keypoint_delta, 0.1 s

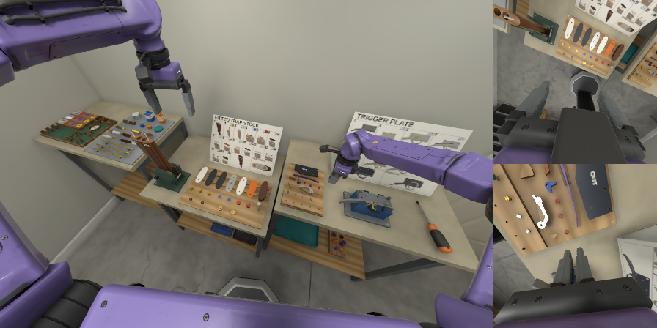R 370 584 404, 1 100 -1, 46 1 89, 11. L -215 272 440, 0 100 0, 100 0 -9, 94. Base. Camera 1529, 0 77 64, 100 0 0

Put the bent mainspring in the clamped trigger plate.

R472526527496500503500500501 L500500500500500500500500500 B500500500
